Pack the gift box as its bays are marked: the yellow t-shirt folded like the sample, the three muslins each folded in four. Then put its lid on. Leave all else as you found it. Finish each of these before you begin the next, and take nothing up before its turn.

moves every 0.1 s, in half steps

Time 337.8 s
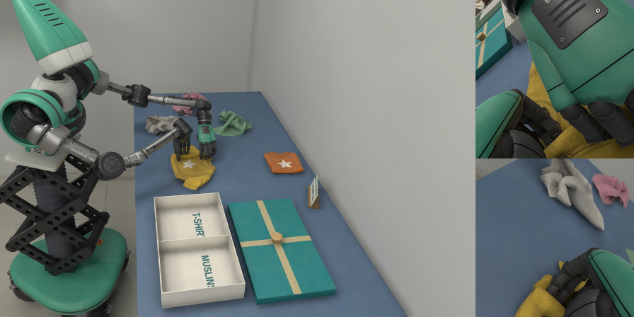C531 R445741647500600501480499598022t515526624i521564625m504563625r488557622l473560609e396706565 L472740651501600500480500598016t515472625i521443626m504440625r488441622l472439609e394699706

Rt500505500i500496500m500496500r500494500l500495500 Lt500494500i500506500m500505500r500505500l500505500
Rt500505500i500496500m500496500r500495500l500495500 L502508501t500493500i500506500m500505500r500505500l500505500
Rt500505500i500495500m500496500r500495500l500494500 Lt500493499i500506499m500505500r500505500l500505500
Rt500506500i500495500m500496500r500495499l500494500 Li500507498m500505500r500505500l500506500
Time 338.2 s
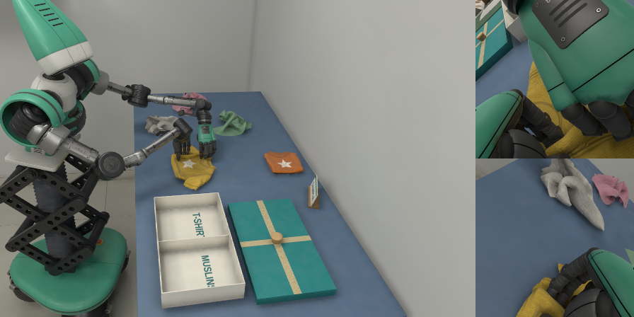C531 R445741647500600501480499598014t514530625i521559626m504558625r487551622l472552610e396706565 L472740651501600500479500598006t515468625i521448626m504446626r488447622l472446609e394699705

Rt500506500i500495500m500496500 Lt500497499m500505500r500505500l500506500
Rt501507500i500494500m500496501 Li500503499m500506499r500505500
Rt501503499i500494499m500495500 L499506502t501492498i499504499m500502499
Ri500493499m500495500 Lt502475492i498512495m500505497l501501500
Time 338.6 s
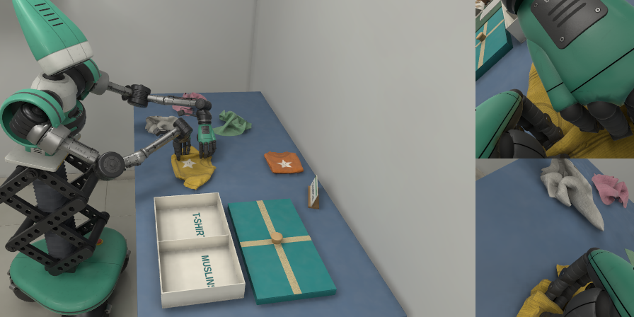C531 R445741647500600501480499598008t515531625i521555626m504554626r487549622l472549609e396706565 L472740651501600500480500598004t515468625i521449626m504449626r487453622l472451609e394699706

Ri500493499m500493499 L501508503t504461483i497520491m501508495
R499508497i500494499 Lt506455476i497524487m501511493
Rt501508499m500498499 Li497525487m501512493
Rt503525492i499488495m501494496
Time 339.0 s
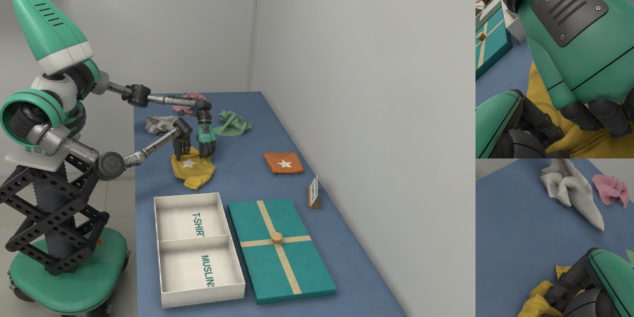C531 R445741647500600501480499598006t514530625i521551626m503551626r487548622l472549609e396706565 L472740651501600500479500598002t516466625i522448626m505449625r487452622l473451609e394699706

Rt505539483i498481491m501490494 Li496526487m502512494
R501508498t506545477i498477488m501487493
hold
Lt506456476
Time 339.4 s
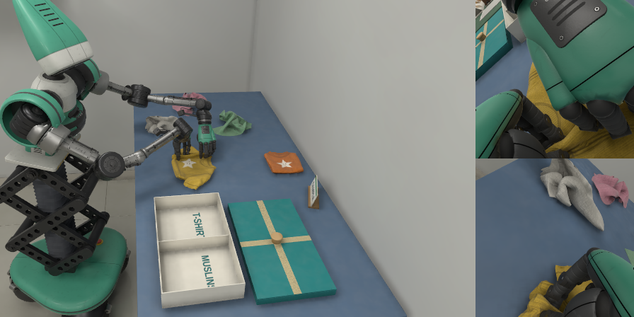C531 R445741647501600501480500598003t515533625i521551626m509551625r487549622l472549609e396706565 L472740651501600500480500598001t515466625i522449626m503450625r487453622l473451609e394699706

Ri498476488
hold
hold
Rt506544477
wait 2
Ri498475487m497486493
L502508501
hold
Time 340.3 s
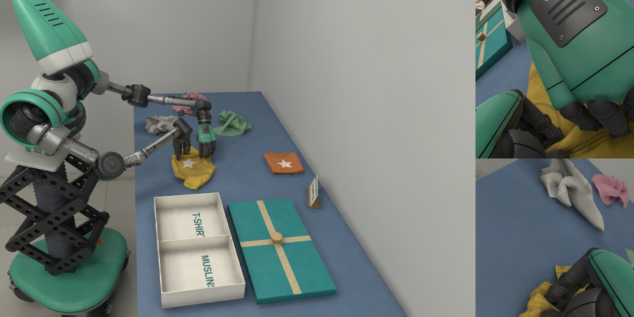C531 R445741647500600501480499598002t514533625i521551626m503551626r487549622l472549609e396706565 L472740651501600500480500598001t515466625i522449626m503450625r487453622l473451609e394699706

R501510498t507544476i497474487m503486493
Rt507545476m504486493
R501508498
hold
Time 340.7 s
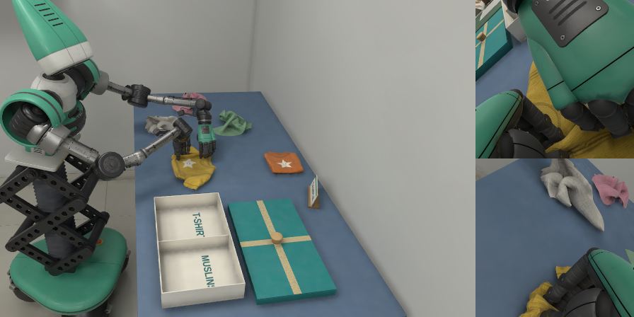C531 R445741647501600501480499598002t515533625i522550626m503550626r487548622l472549609e396706565 L472740651501600500480500598001t515466625i522449626m503450625r487453622l473451609e394699706

hold
hold
R501494494496500503500 L502494496497500501500
R502480492495500502500 L504478493
R503468490493500501500m503485492 L505466491496500500500
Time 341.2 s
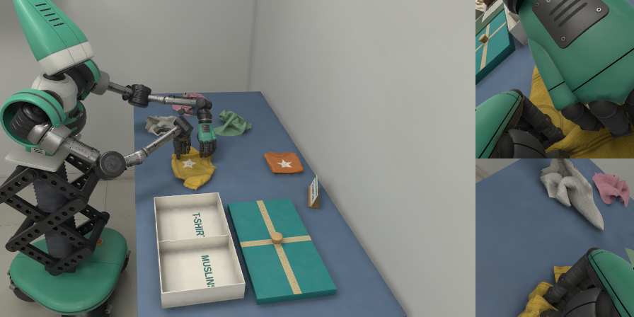C531 R445739646500600498480502598002t515533625i522550626m503550626r487548622l472549609e396705565 L473737650500600499480501598001t515466625i522449626m503450625r487453622l473451609e394699705

R500462491494500499500 L505462491496500500500
R498460490494500499500 L502460492496500500500
R501462489494500499500 L503460490494500499500
R503462486491500500500 L506462485490500497500
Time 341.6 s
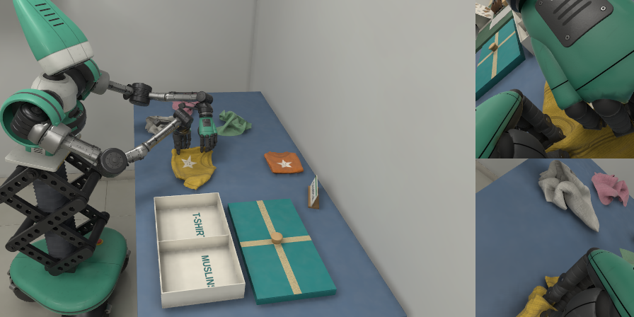C531 R446731643501600494480506598002t515533625i522550626m503550626r487548622l472549609e399702564 L473730648501600494480506598001t515466625i522449626m503450625r487453622l473451609e395697705

R503464481488500498500 L506464480488500498500
R503462477486500497500 L506464476486500497500m502513493
R504464475486500497500 L504462475486500497500
R504462475485500499500e518464492 L504464475486500497500
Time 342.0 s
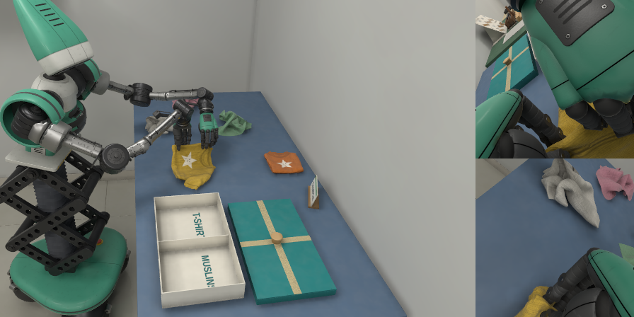C531 R447723638503599485480516597002t515533625i522550626m503550626r487548622l472549609e401697564 L475722643503599485480515597001t516465625i522449626m507449626r487453622l473451609e396697704

R503462477483500498500e521454486 L505464478486500497500
R504462475484500496500e520450484 L505464478486500497500
R504464475486500497500e517450484 L506462476484500496500
R505466469483500498500e515450481 L506466467482500495500
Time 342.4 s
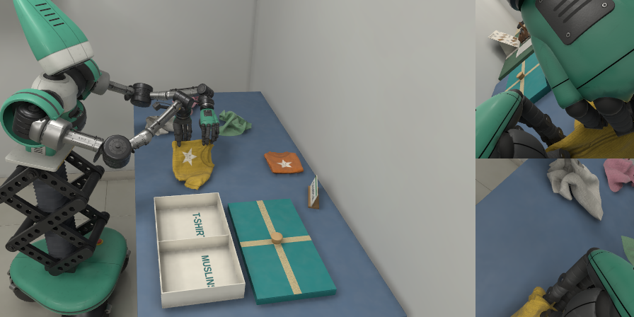C531 R448716633505596474481527594002t514533625i522550626m503550626r487548622l472549609e405688561 L476714637505597474481526595001t516465625i522448626m508449626r487453622l473451609e397696702

R507470461481500497500e513448480 L508472459480500496500
R510472456480500496500e511448479 L510474456480500496500
R511470454480500496500e509448480 L510470456480500496500
R508472455478500495500e508458486 L508474455480500496500i496527486
